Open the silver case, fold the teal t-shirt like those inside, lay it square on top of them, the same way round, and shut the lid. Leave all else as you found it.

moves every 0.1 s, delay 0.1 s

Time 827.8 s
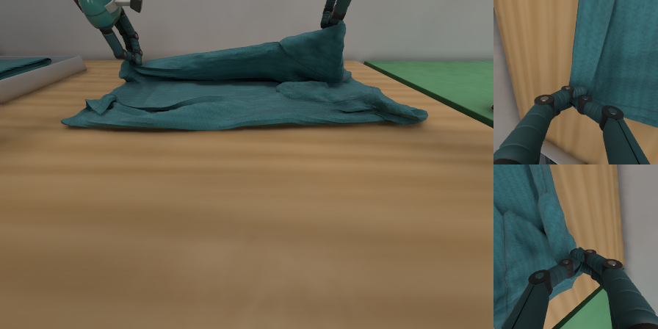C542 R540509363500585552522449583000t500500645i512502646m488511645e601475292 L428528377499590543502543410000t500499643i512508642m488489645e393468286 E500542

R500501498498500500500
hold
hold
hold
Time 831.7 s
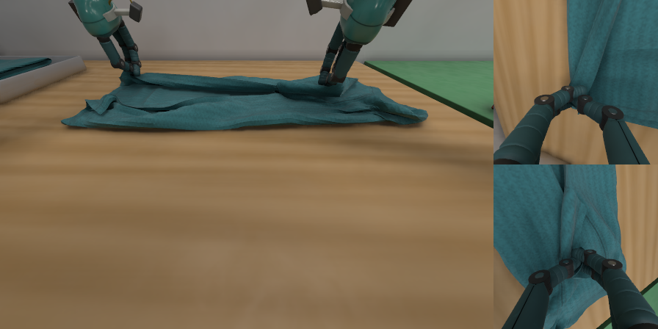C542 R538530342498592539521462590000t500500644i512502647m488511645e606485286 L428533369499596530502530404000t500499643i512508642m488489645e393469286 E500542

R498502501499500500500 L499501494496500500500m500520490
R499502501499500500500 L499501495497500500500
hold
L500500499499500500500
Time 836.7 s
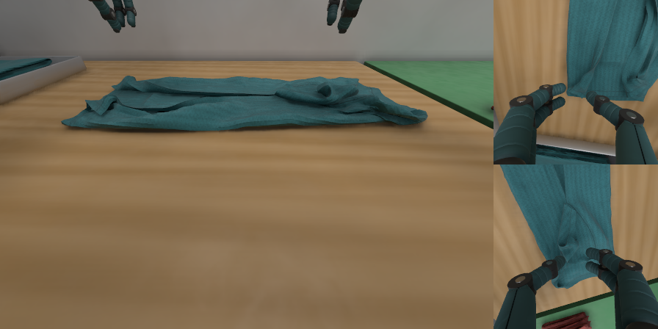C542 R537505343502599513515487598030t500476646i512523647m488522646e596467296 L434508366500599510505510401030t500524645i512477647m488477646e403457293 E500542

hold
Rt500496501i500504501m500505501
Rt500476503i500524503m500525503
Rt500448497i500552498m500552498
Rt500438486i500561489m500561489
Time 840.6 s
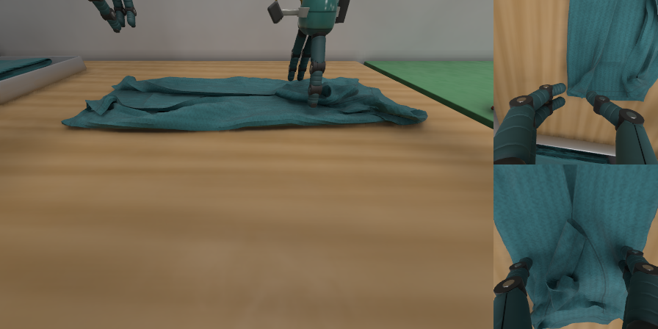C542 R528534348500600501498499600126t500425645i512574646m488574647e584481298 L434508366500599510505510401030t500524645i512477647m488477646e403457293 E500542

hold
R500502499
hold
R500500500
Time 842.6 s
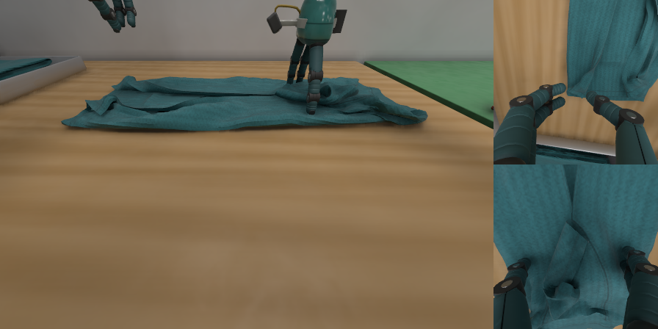C542 R528537348500600501498499600126t500418641i512581643m488581643e584482298 L434508366500599510505510401030t500524645i512477647m488477646e403457293 E500542

R500501500i500518488
R500501500m500510493
R500501500t500497497i500504497
R500501500
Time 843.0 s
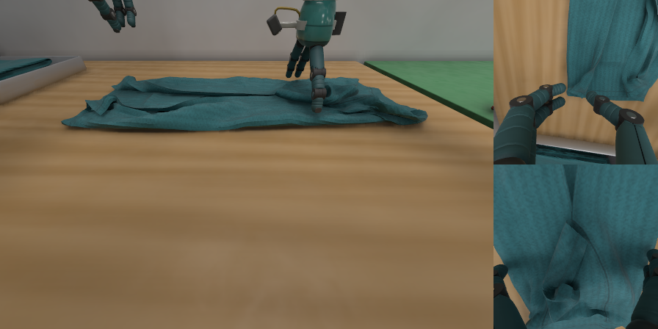C542 R528538348500600501498499600126t500399626i512602629m488602629e584482298 L434508366500599510505510401030t500524645i512477647m488477646e403457293 E500542

R500502500
R500502500
R500502500
R500502500
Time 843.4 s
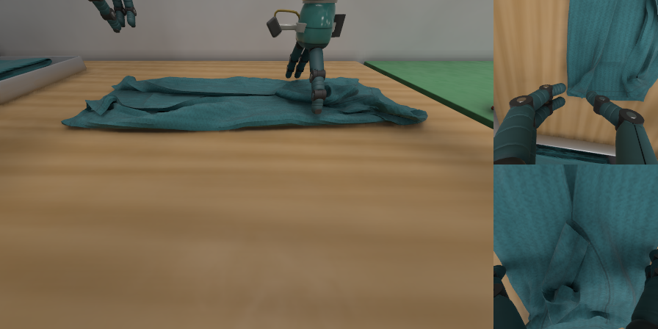C542 R528538348500600501498499600126t500398626i512602629m488602629e584483298 L434508366500599510505510401030t500524645i512477647m488477646e403457293 E500542

R500502500
R500502500
R500502500
R500502500
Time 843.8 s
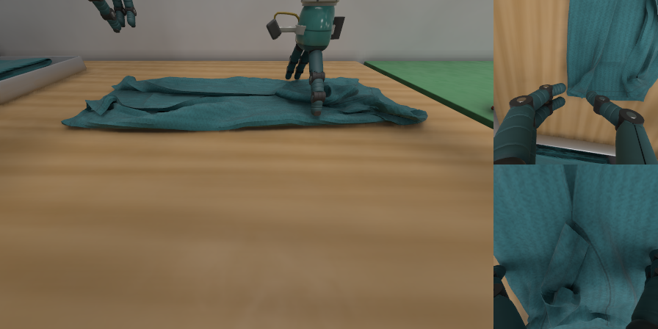C542 R528539348500600501498499600126t500398626i512602629m488602629e584483298 L434508366500599510505510401030t500524645i512477647m488477646e403457293 E500542

R500502500
R500502500
R500502500
R500502500
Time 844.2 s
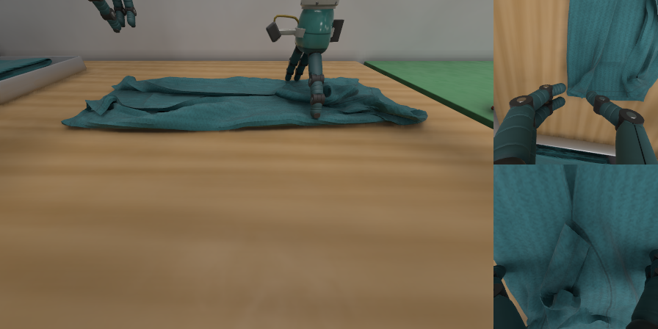C542 R528540348500600501498499600126t500398626i512602629m488602629e584484298 L434508366500599510505510401030t500524645i512477647m488477646e403457293 E500542

R500502500
R500502500
R500503500
hold
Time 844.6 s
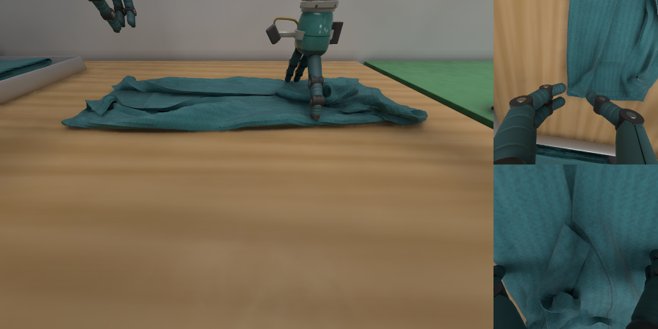C542 R528541348500600501498499600126t500398626i512602629m488602629e583484298 L434508366500599510505510401030t500524645i512477647m488477646e403457293 E500542

R500502500
R500502500
R500503500
hold
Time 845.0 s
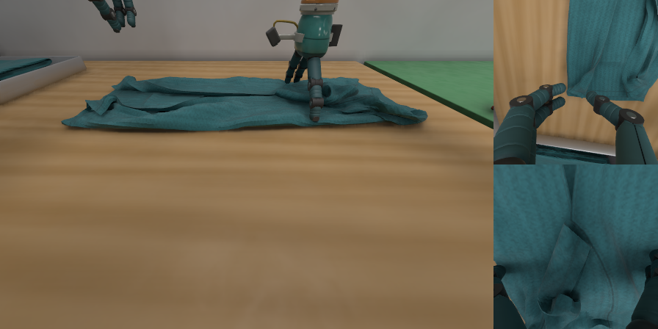C542 R528542348500600500498500600126t500398625i512602629m488602629e583485298 L434508366500599510505510401030t500524645i512477647m488477646e403457293 E500542

hold
R500501500
hold
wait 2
R500491500
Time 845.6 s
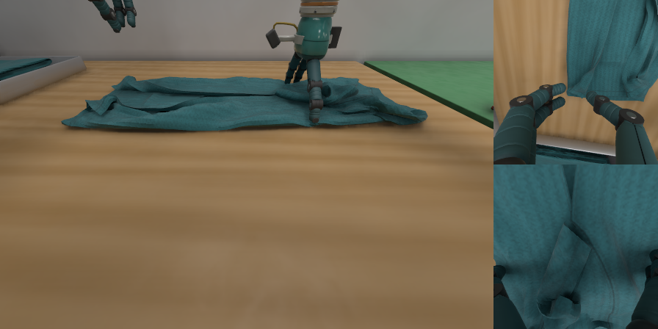C542 R528542348500600501498499600126t500398625i512602628m488602629e583485298 L434508366500599510505510401030t500524645i512477647m488477646e403457293 E500542

R500482500
R500475500
R500474500
R500474500500500501500
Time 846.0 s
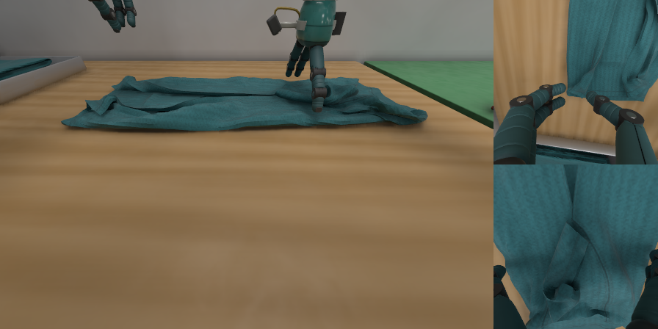C542 R528534348500600501498499600126t500398625i512602628m488602629e584481298 L434508366500599510505510401030t500524645i512477647m488477646e403457293 E500542

R498475499500500502500
R495476496501500504500
R491477493502500505500
R486479489503500506500
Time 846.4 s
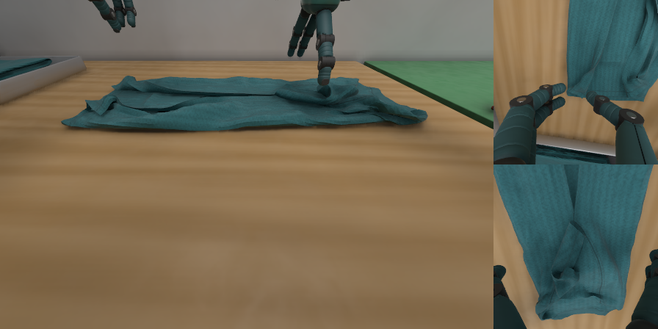C542 R526523346495600502498498600126t500398625i512602628m488602629e586477299 L434508366500599510505510401030t500524645i512477647m488477646e403457293 E500542

R481480486503500507500
R477483483503500506500
R474485481502501506500e499497501
R472488480502500506500
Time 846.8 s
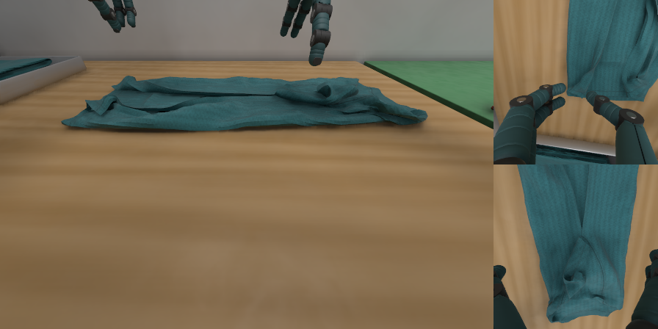C542 R518516340487599506499493600126t500398625i512602628m488602629e587476298 L434508366500599510505510401030t500524645i512477647m488477646e403457293 E500542

R473491481502500505500
R475494482502500504500
R479496485502500504500
R488498491
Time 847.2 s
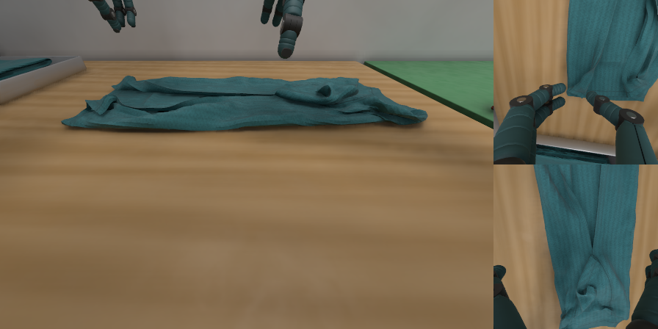C542 R507512332480598509500490600126t500398625i512602628m488602629e584477299 L434508366500599510505510401030t500524645i512477647m488477646e403457293 E500542

R496499497
hold
R500500500
hold
Rt500504503i500496503m500496503
Rt500512511i500487510m500487510
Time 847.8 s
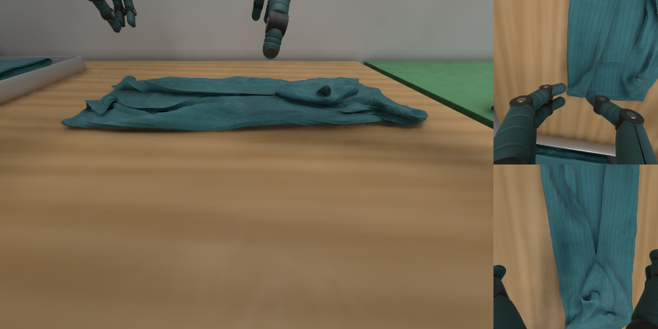C542 R505512330479597510500490599126t500399626i512602629m488602629e584477299 L434508366500599510505510401030t500524645i512477647m488477646e403457293 E500542

Rt500521517i500478515m500478515
Rt500523516i500476514m500476514
Ri500482510m500482510
Rt500509505
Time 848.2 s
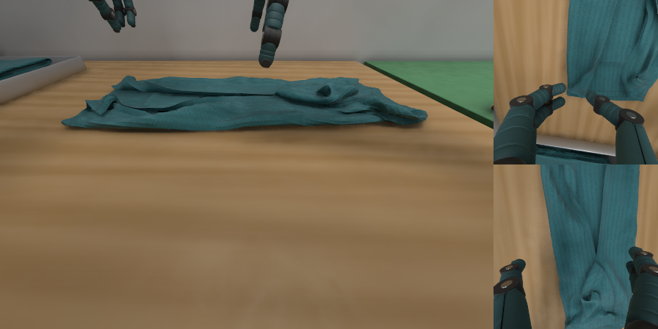C542 R505512330479597510500490599126t500422644i512578645m488578645e584477299 L434508366500599510505510401030t500524645i512477647m488477646e403457293 E500542

Rt500503502m500496502
hold
B501501500
B508505500
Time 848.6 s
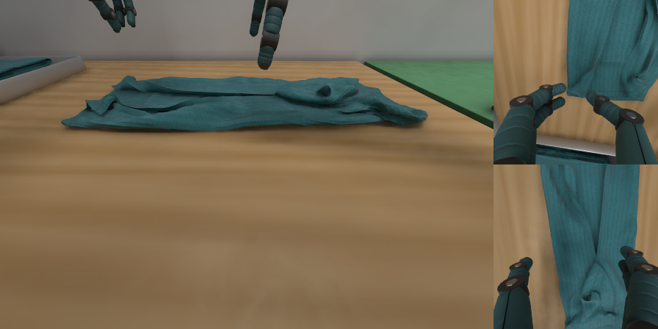C542 R505512330479597510500490599126t500425646i512574647m488574647e584477299 L434508366500599510505510401030t500524645i512477647m488477646e403457293 E500542

B521513500
B534520500
B540524499
B537522499
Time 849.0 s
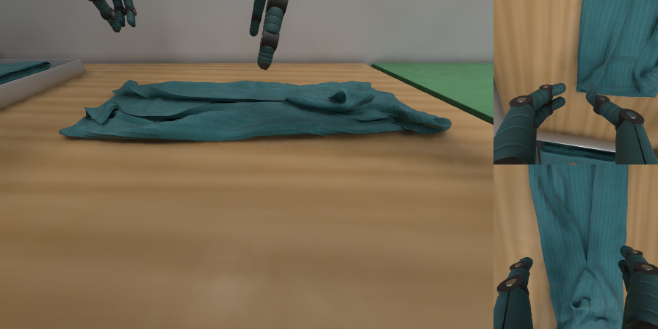C542 R505512330479597510500490599126t500425646i512574647m488574647e584477299 L434508366500599510505510401030t500524645i512477647m488477646e403457292 E500542

B525515500
L502496496 B510506500
hold
hold
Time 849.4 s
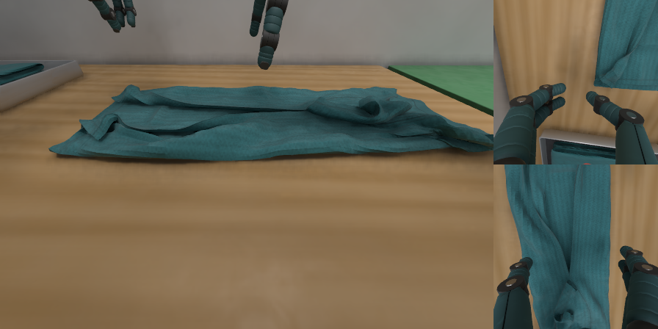C542 R505512330479597510500490600126t500425646i512574647m488574647e584477299 L434508366500599510505510401030t500524645i512477647m488477646e403457293 E500542

hold
hold
hold
hold
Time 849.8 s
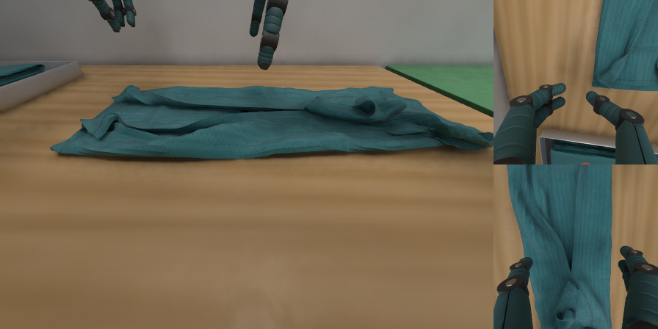C542 R505512330479597510500490599126t500425646i512574647m488574647e584477299 L434508366500599510505510401030t500524645i512477647m488477646e403457292 E500542

R500500499t500501500m500499500 Lt500501500i500499500m500499500
R495500496t500509500i500491500m500491500 L500501499t500505500i500495500m500495500
R491500492500500501500t500512500i500488500m500489500 L500503499499500500500
R488500490501500502500t500511499i500489499m500489499 L500504498498500500500i500496500m500497500
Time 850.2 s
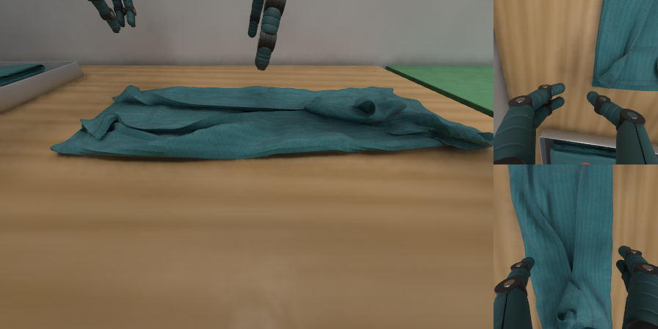C542 R503512328478597510500490599116t500433646i512566647m488566647e583478299 L434508366500600510505510401037t500528646i512474647m488473646e403457292 E500542

R487500489t500508499i500490499m500490499 L501504497498500500500
R485501488501500502500t500507500i500489500m500489500 L501504497498501500500
R483501487t500506500i500488500m500488500 L501504497498501500500
R482501486500501502500t500506500i500488500m500488500 L501504496498500500500
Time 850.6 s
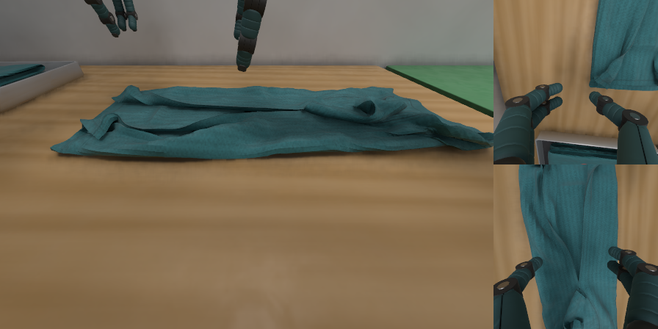C542 R497512323476596511500488599093t500442646i512553647m488553647e579479300 L434510365500600507505507400040t500529646i512472647m488472646e403458293 E500542

R481501486501501502500t500507500i500488500m500488500 L501505496498500500500
R481502486501500502500t500507500i500488500m500488500 L500505496497500500500
R480501486501500503500t500508500i500488500m500488500 L501505496497500500500
R478502485t500509500i500488500m500488500 L501505496497500500500
